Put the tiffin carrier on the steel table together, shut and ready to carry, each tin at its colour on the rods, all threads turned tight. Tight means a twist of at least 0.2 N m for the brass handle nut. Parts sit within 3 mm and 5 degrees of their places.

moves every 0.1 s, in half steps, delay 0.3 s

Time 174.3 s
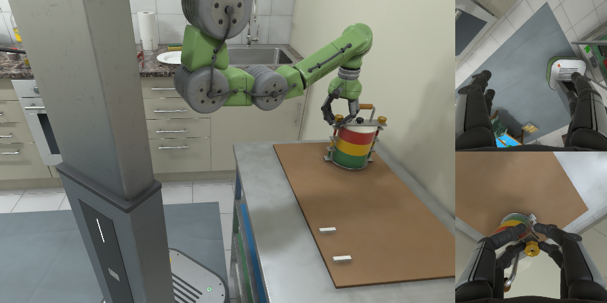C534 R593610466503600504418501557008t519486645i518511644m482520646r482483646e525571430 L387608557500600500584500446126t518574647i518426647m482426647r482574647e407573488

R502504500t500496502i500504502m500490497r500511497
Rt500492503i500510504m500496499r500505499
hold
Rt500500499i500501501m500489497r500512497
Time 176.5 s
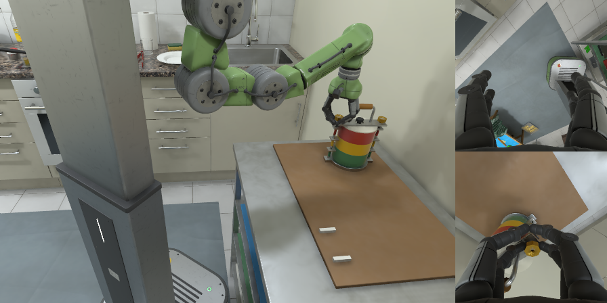C534 R593610466503600504418500557004t519488643i518508642m482520646r482483646e525571430 L387608557500600500584500446126t518574647i518426647m482426647r482574647e407573488

Rm500502500r500492501
hold
Rm500499500
hold
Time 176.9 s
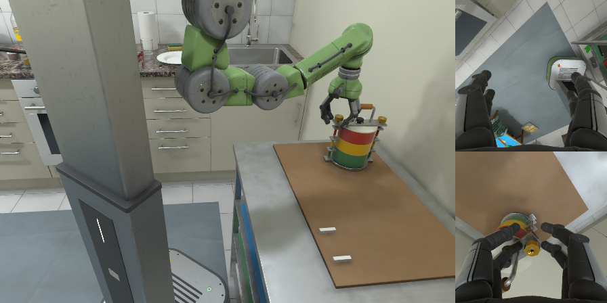C534 R593610466503600504418501557034t519475647i518525646m482526647r482475646e525570430 L387608557500600500584500446126t518574647i518426647m482426647r482574647e407573488

Rr500498501
hold
Rr500499501
hold
Rr500500501
hold
hold
R498504498r500501500
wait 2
R500484500r500501500
R498468500r500502500
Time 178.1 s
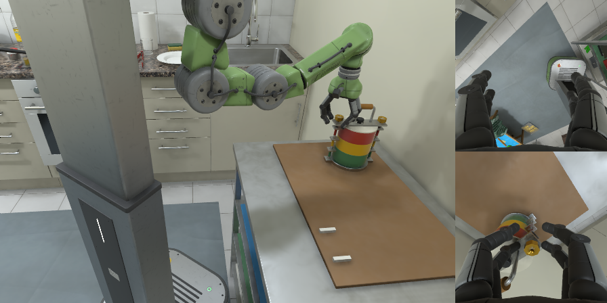C534 R593610466503600504418501557035t519474647i518526646m482526647r482472647e525570430 L387608557500600500584500446126t518574647i518426647m482426647r482574647e407573488

R488466503498492502500
R475478506496484504500r500501500
R471486507494476503500
R475492508496466504500e493488505
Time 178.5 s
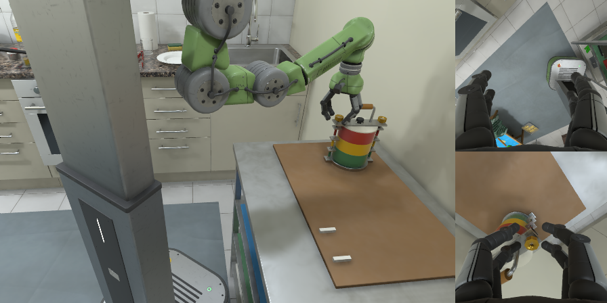C534 R593606466503600503418501557036t519474647i518526646m482526647r482474647e526568430 L387608557500600500584500446126t518574647i518426647m482426647r482574647e407573488

R487498509498454502500e499496506
R497502510500442502500e503498506
R501502510500436500500e505494507
R501502512500432500500e505498507
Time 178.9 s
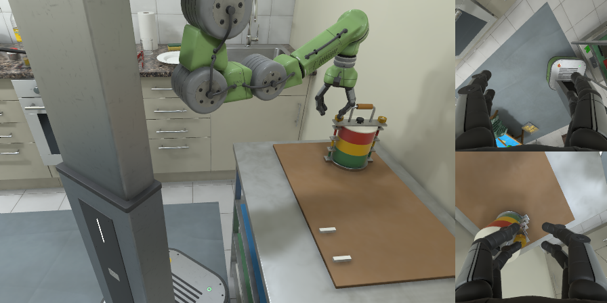C534 R587603468500600500408500538036t519474647i518526646m482526647r482474647e524564431 L387608557500600500584500446126t518574647i518426647m482426647r482574647e407573488

R499502512500432500500
R499502510500432500500
R501500506500432500500e504494504
R502502502500432500500
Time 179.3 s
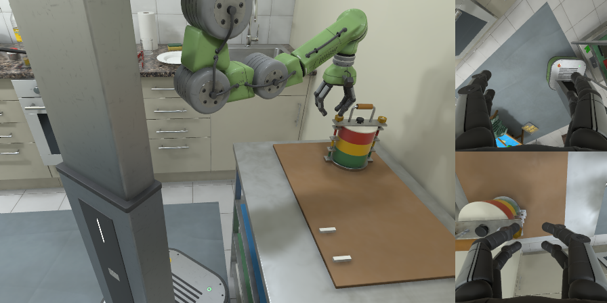C534 R587603471500600500401500485036t519474647i518526646m482526647r482474647e525564432 L387608557500600500584500446126t518574647i518426647m482426647r482574647e407573488

R504502498502432500500
R507502495502430500500
R507502495500432500500
R505502494500432498500
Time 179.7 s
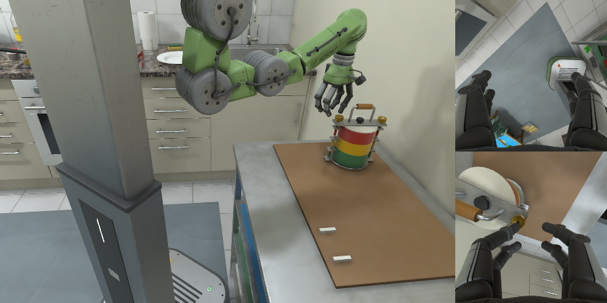C534 R588603472500600500421500439036t519474647i518526646m482526647r482474647e525562433 L387608557500600500584500446126t518574647i518426647m482426647r482574647e407573488

R505504492500432498500
R507504493500432500500
R507502493500432500500
R507502495502436500500
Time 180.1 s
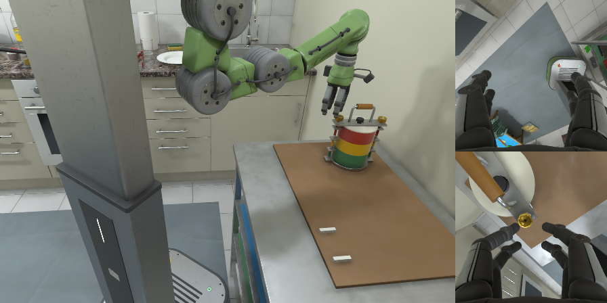C534 R589603471500600500461500408036t519474647i518526646m482526647r482474647e525559432 L387608557500600500584500446126t518574647i518426647m482426647r482574647e407573488

R505502494502448500500
R502502496500460500500
R502502496500476500500
R500502498500488500500
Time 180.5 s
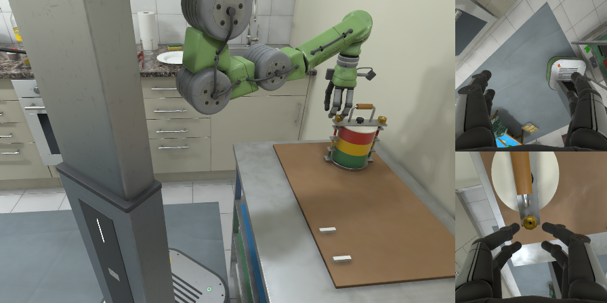C534 R591604470500600500505500400036t519474647i518526646m482526647r482474647e526558432 L387608557500600500584500446126t518574647i518426647m482426647r482574647e407573488

hold
hold
R500500498500500500500
hold
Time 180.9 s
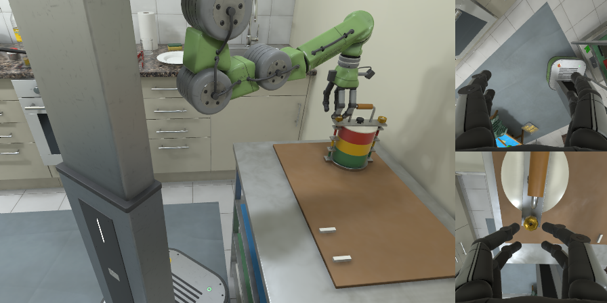C534 R591604469500600500517500401036t519474647i518526646m482526647r482474647e526558432 L387608557500600500584500446126t518574647i518426647m482426647r482574647e407573488

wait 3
R498516498t500503499i500498499m500497499r500504499
R498530498t500506498i500492498m500492498r500509498
R498530498t500502500i500498500m500498500r500503500
R498520498t500499501r500499501
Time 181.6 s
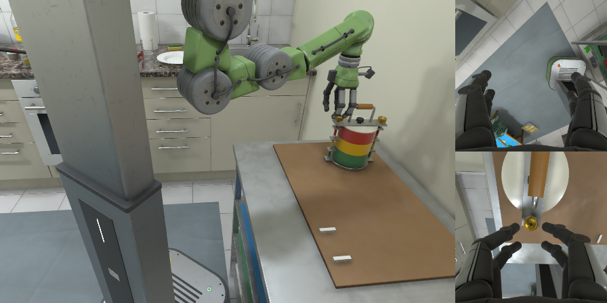C534 R591604469500600500517500402035t519474647i518526646m482526647r482474647e526558432 L387608557500600500584500446126t518574647i518426647m482426647r482574647e407573488

R500510500m500503501r500496501
Rt500499500e502528504
Re502528502
R498502498
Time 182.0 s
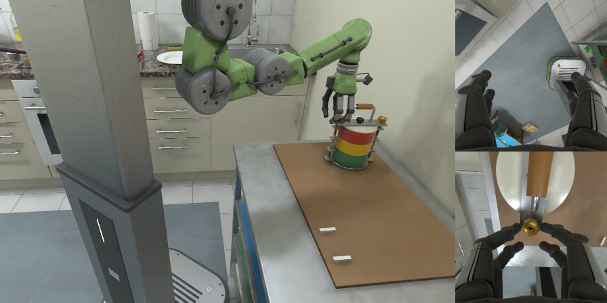C534 R591609469500600500517500401031t519476647i518523646m482523646r482477647e526561432 L387608557500600500584500446126t518574647i518426647m482426647r482574647e407573488

hold
hold
hold
Rt500505500i500496500m500495500r500506500
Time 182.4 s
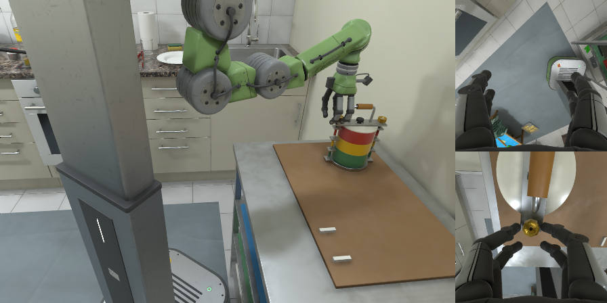C534 R591609469500600500517500401031t519476646i518523646m482524647r482476647e526564432 L387608557500600500584500446126t518574647i518426647m482426647r482574647e407573488

R500502498500502498500
Rt500505500i500496500m500495500r500506500
R498502500t500502500i500496500m500495500r500505499
Rt500499500i500496500m500496500r500504500
R500502500500508500500t500502499i500497499m500497499r500504499
R499502506500548500500t500507498i500492497m500493497r500508497
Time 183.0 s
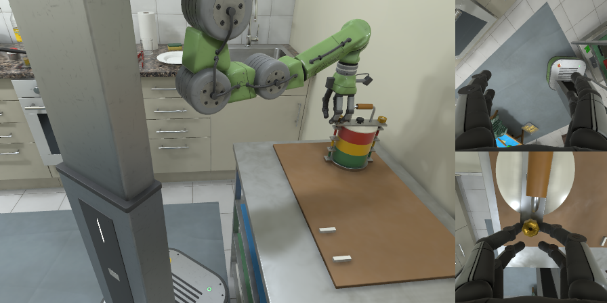C534 R591609469501600500516500401024t519480647i518520646m482519647r482482647e526564432 L387608557500600500584500446126t518574647i518426647m482426647r482574647e407573488

R499504512500590500500t500511497i500487495m500488495r500512495
R503504516500612500500t500511496i500486495r500512495
R507502515502618500500t500511496i500485495m500492497
R511502513502618500500
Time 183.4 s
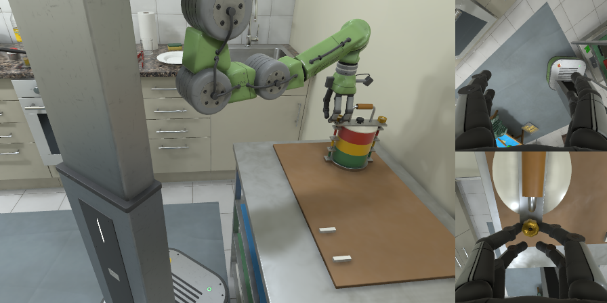C534 R591609470501600500493500400022t518481646i518519646m482513645r482488645e527566433 L387608557500600500584500446126t518574647i518426647m482426647r482574647e407573488

R511502509500608500500e517504510
R508502505500568500500e510494505
Re504496500
hold
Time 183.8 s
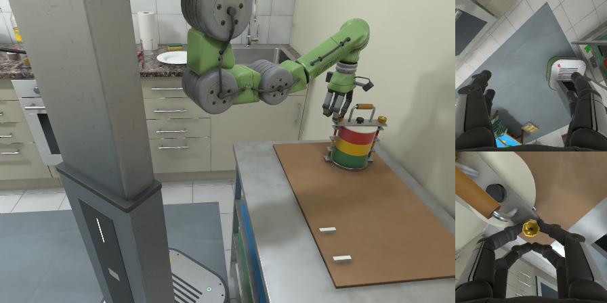C534 R593609474501600500420500439020t518482646i518519646m482507643r482494643e530569436 L387608557500600500584500446126t518574647i518426647m482426647r482574647e407573488

R498502498500500500500
hold
Rt500508497i500489496m500497499r500503499
Rt500503499i500496499m500499500r500501500
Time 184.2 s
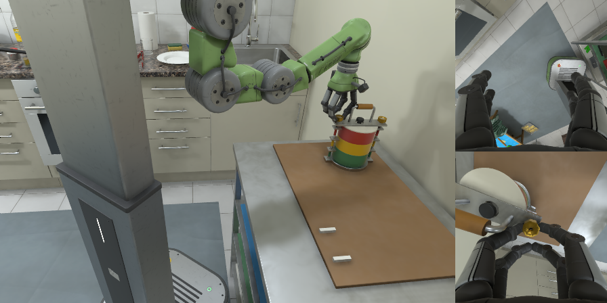C534 R594609474501600500410500457020t518482646i518518646m482507643r482494643e530569436 L387608557500600500584500446126t518574647i518426647m482426647r482574647e407573488

R498500498500492500500t500499500i500501500m500501500r500499500
R494500495500458500500t500499500m500501500r500499500
R489502491500420500500t500498500i500502500m500502500r500498500
R487502487500396500500t500498500i500502500m500503500r500497500
R490500483500386500500t500495500i500505500m500508501r500492501
R494500481500382500500i500505500m500511502r500488502e489488487
